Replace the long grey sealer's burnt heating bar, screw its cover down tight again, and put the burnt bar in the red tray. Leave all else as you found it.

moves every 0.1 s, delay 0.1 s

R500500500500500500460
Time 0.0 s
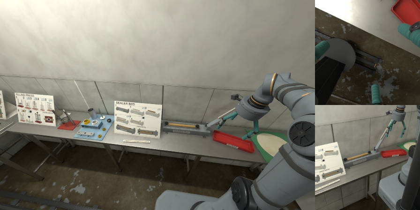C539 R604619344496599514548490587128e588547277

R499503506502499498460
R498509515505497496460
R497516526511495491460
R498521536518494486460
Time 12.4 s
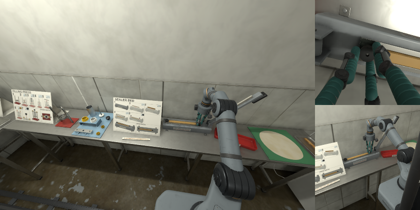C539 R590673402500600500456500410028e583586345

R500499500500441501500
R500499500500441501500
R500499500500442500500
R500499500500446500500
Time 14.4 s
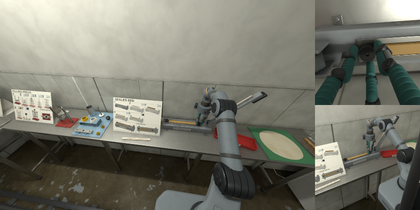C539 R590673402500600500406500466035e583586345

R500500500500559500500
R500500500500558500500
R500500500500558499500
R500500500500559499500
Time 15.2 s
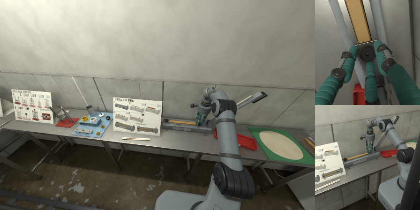C539 R590673402500600499483501599035e582586346

R499500500500559500500
R500499500501559500500
R501500500500559499500
R500500500500558499500
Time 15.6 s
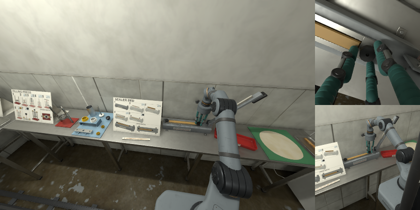C539 R590673402500600500557500582035e582584345

R500500501500558499500e500501500
R500500500500559500500
R500500499500559500500
R500500500500555500500
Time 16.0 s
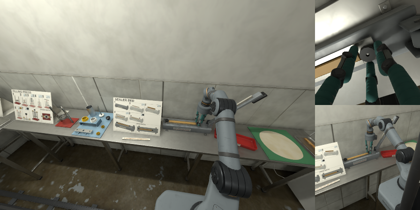C539 R590673402500600500600500499035e582584346

R499500500500534499500
R500500500500512500500
hold
hold
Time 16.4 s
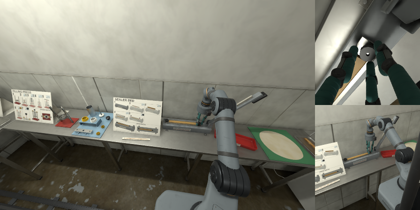C539 R590673402500600500595500468035e582584346

R500500500500496500487
R500500500500489500500
R500500500500470500500
R500500500500451500500
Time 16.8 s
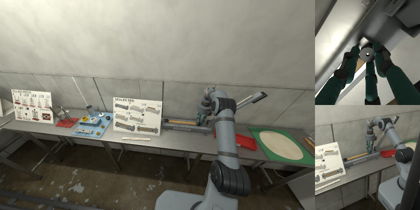C539 R590673402500600500598500481029e582584346

R500500500500443500500
R500500500500442500493
R500500500500441500500
R500500500500441500500e503505499
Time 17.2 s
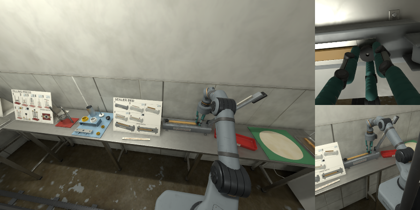C539 R590673402500600500573500569028e582584346

R500500500500441500500
R500500500500441501500
R500500500500442501500
R500500500500442501500
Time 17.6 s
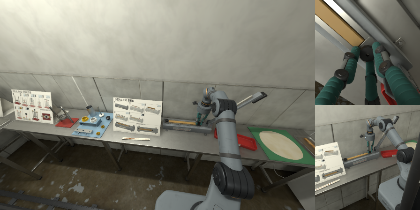C539 R590673402500600500494500600028e583585345

R500500500500441501500
R500500500500441501500
R500500500500441501500
R500500500500441501500
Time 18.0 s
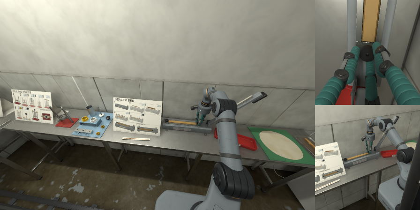C539 R590673402500600500419500559028e583585345

R500500500499442501500
R500500500499442500500
R500500500500442500500e502504500
R500500500500441501500
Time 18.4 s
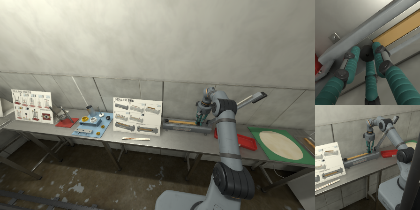C539 R590673402500600500403500477028e583586345

R500500500500441501500
R500500500500441500500
R500500500500441500500
R500500500500442500500
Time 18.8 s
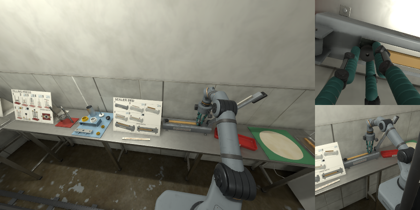C539 R590673402500600500456500410028e583586345

R500500500500441500500
R500500500500441500500
R500500500500441501500
R500500500500446501500
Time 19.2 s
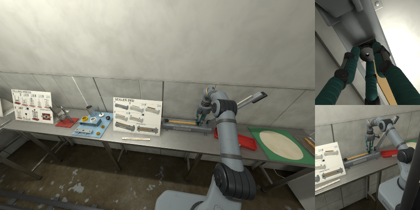C539 R590673402500600500541500409028e583586345

R500500500500466500500
R500500500500487500500
hold
hold
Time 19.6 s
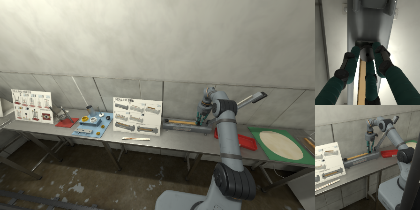C539 R590673402500600500567500426028e583586345

R500500500500504500510
R500500500500512500507e502504500
R500500500500530500500
R500500500500548500500
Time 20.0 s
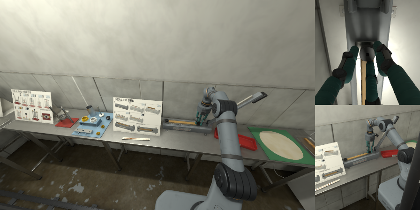C539 R590673402500600500549500413035e583586345

R500500500500557500500
R500500500500559500500
R500500500500559500500
R500500500500558500500
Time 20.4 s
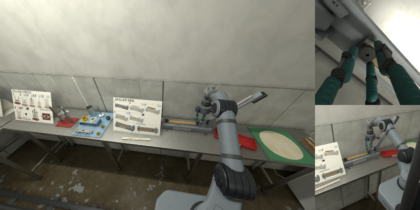C539 R590673402500600500466500406035e583586345

R500500500500558500500e501501500
R500500500500559500500
R500500500500559500500
R500500500500559500500
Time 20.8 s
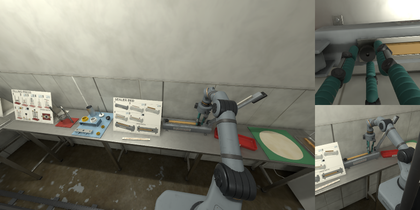C539 R590673402500600500406500466035e583586345

R499500500499558499500
R500500500500559499500
R500500500500559500500e501500499
R500499500500558500500
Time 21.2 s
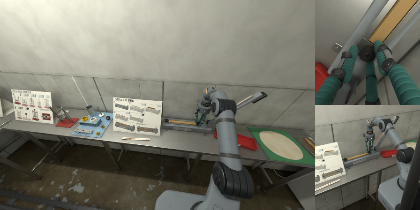C539 R590673402500600499414500551035e583585345

R500500500500558500500
R499500501500559499500
R500500500500559499500e500500499
R501500500500558499500
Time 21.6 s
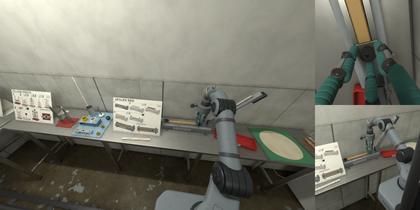C539 R590673402500600499483501599035e583585346

R501500500501558500500
R500500500501559500500
R500500500500559499500
R500500500499558499500
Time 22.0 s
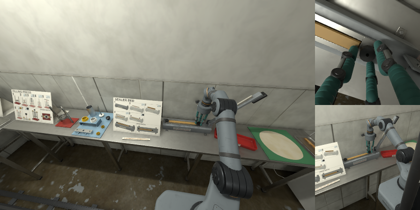C539 R590673402500600500565500576035e582584346

R499500500500558500500e500500500
R500500500500559500500
R501500499500559499500
R500500500500554499500
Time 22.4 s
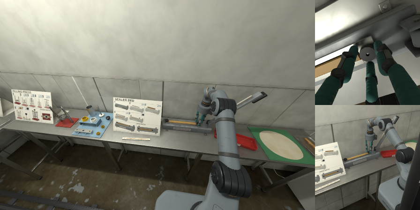C539 R590673402500600500600500498035e582584346

R499500501500534500500
R500500500500513500500
hold
hold
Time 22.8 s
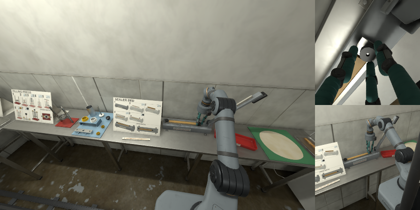C539 R590673402500600500595500468035e581584346

R500500500500495500487
R500500500500488500500
R500500500500470500500
R500499500500452500500
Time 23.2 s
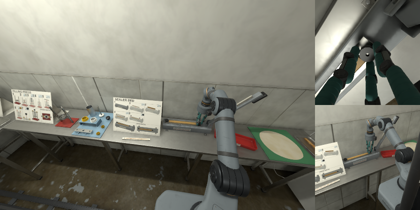C539 R590673402500600500599500490029e581584346

R500499500500443500500
R500499500500442501492e503503499
R500499500500441501500
R500499500500441501500
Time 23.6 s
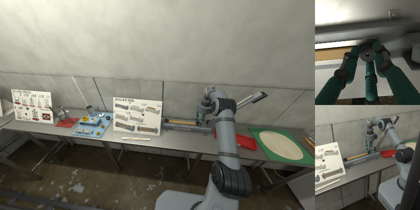C539 R590673402500600500573500568029e582584345

R500499500500441500500
R500499500500441501500
R500499500500441501500
R500499500500441501500
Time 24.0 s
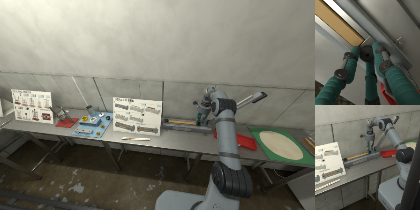C539 R590673402500600500494500600029e582585345

R500499500500442501500e503504499
R500499500500441501500
R500499500500441501500
R500499500500442501500
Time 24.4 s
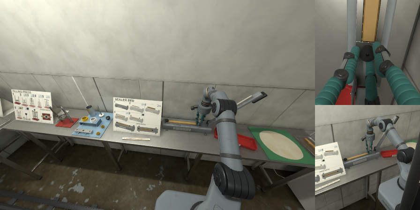C539 R590673402500600500419500559029e583585345

R500499500500442501500
R500499500500441501500
R500499500500441500500
R500499500499442500500
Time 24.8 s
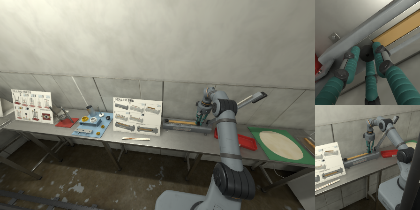C539 R590673402500600500401500487029e583585345

R500499500499441500500
R500499500500441500500e502504499
R500499500500441501500
R500499500500442501500
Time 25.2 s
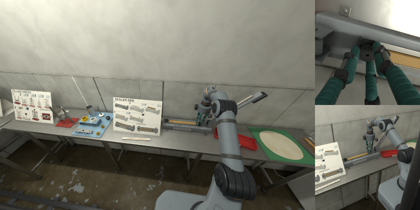C539 R590672402500600500456500410029e583586345

R500499500500442500500
R500499500500441500500
R500499500500441501500
R500499500500445501500
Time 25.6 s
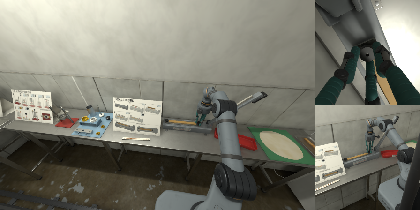C539 R590672402500600500540500409029e583586345

R500499500500465500500
hold
R500499500500498500500
hold
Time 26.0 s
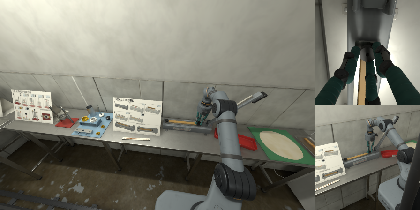C539 R590672402500600500567500425029e583586345

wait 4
R500498500
hold
hold
R500498500500504500510
R500498500500511500506
R500499500500530500500
R500501500500548500500
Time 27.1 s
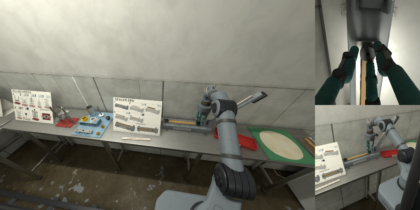C539 R590672402500600500556500417035e583586345

R500501500500557500500e502503500
R500500499500559500500
R500500499500559500500
R500500499499558500500
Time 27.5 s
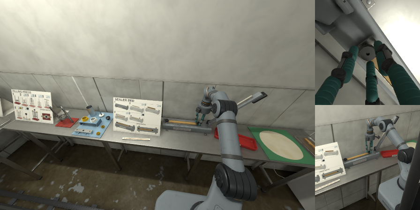C539 R590672402500600500487500401035e583586345

R499500500499558500500
R500500500500559499500
R500500500500559499500
R500500500500559500500e501501499
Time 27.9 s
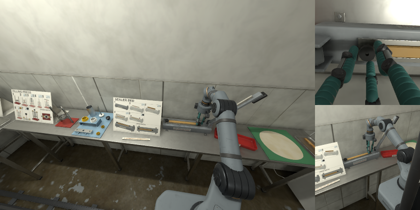C539 R590672402500600499410500456035e583585345

R500500500500558500500
R500500500500558500500
R500500500500559499500
R500500500500559499500
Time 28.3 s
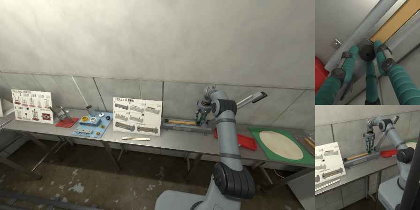C539 R590672402500600499409500540035e583585345

R500500501501558499500e501501499
R501500500501559499500
R500500499500559500500
R499500500500558500500
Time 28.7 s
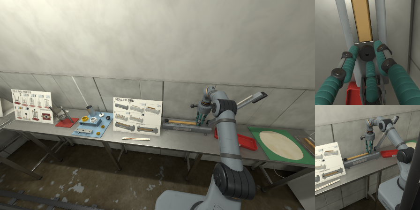C539 R590672402500600500473500596035e583585345

R499500501500558500500
R500500500500559499500
R501500500500559499500
R500500500500559499500
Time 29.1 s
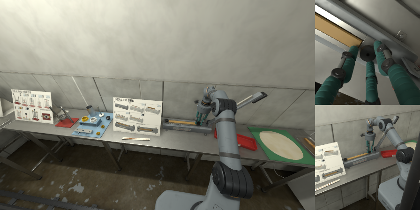C539 R590672402500600499556501583035e582584346

R499500500500558500500
R500500500500558500500e501500499
R501500500500559499500
R501500500500555499500
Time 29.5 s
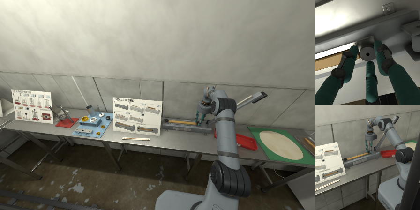C539 R590672402500600500600500510035e582584346

R499500500500534500500
R499500500500512500500
hold
hold
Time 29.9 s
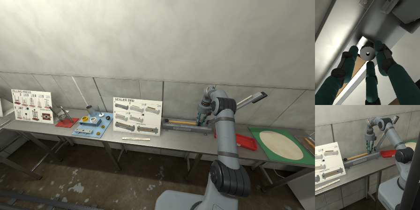C539 R590672402500600500595500469035e582584346

hold
R500500500500500500500
R500500500500498500487
R500500500500494500500
R500500500500481500500
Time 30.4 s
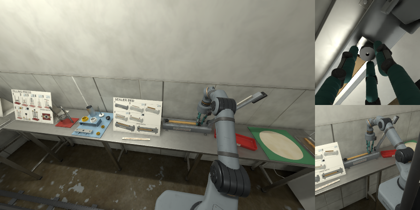C539 R590672402500600500596500472030e582584346

R500499500500460500500
R500499500500446500500
R500499500500442500492
R500499500500441501500
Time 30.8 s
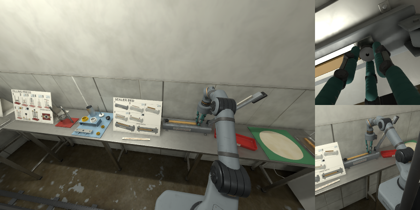C539 R590672402500600499595500531029e582584346

R500499500500441501500e503503499
R500499500500441501500
R500499500500442501500
R500499500500442501500
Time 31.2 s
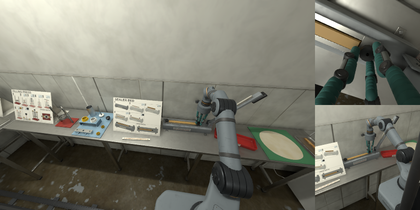C539 R590672402500600500527500596029e582585345

R500499500500441501500
R500499500500441501500
R500499500500441501500
R500499500500442501500
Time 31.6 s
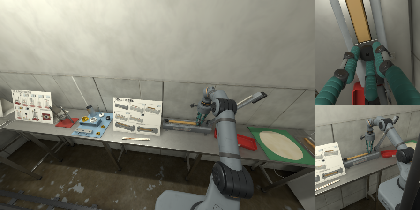C539 R590672402500600500443500582029e582585345

R500499500500442501500e503504499
R500499500500441501500
R500499500500441501500
R500499500499441500500
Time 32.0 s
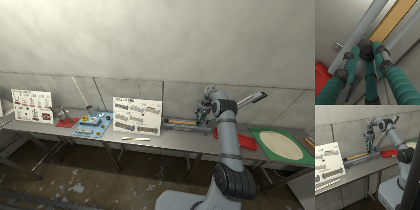C539 R590672402500600500400500509029e583585345

R500499500499441500500
R500499500500441500500
R500499500500441500500
R500499500500441500500
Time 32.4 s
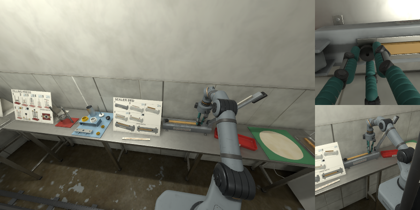C539 R590672402500600500429500429029e583585345

R500499500500442500500
R500499500499441500500
R500500500499441500500e501505501
R500501500500441501500
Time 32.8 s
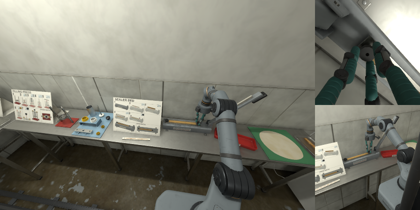C539 R590672402500600499509499400029e583586345

R500500500500442501500
R500499500500455500500
R500498500500477500500
R500498500
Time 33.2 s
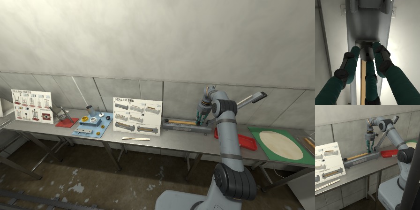C539 R590671402500600500566500425029e583586345

R500498500
hold
hold
hold
hold
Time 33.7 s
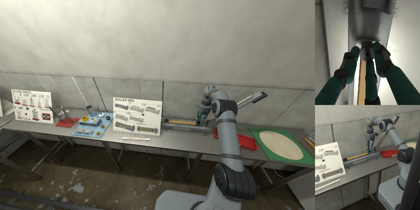C539 R590671402500600500566500425029e583586345

hold
R500501500
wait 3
R501491498500502500500
R502482493500505500500
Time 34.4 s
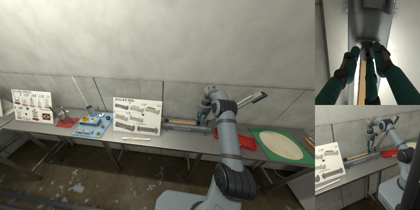C539 R590671402500600499566500425029e583585344

R505483476500516500500
R510490460500529500500
R519495448500540500500
R526499444499544500500e521476456
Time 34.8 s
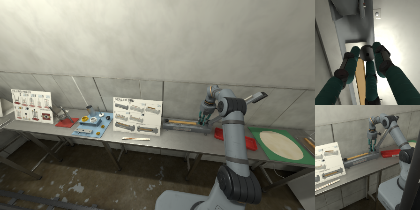C539 R593665390500600501540501408029e588572331

R527507449499541501500e521483463
R525515457499535501500e518490473
R517531472499524501500e515504490
R509543486499513500500
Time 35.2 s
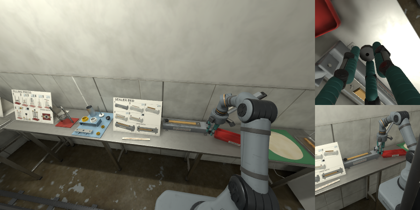C539 R605669370500600501484501401029e596569319

R504545495
R501539498
R500527499
R500516500
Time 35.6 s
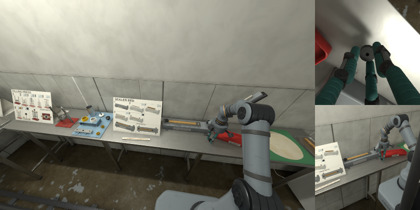C539 R606687367500600499477499403029e598576324

R500507500500501500500
hold
R500501500500500500500
hold
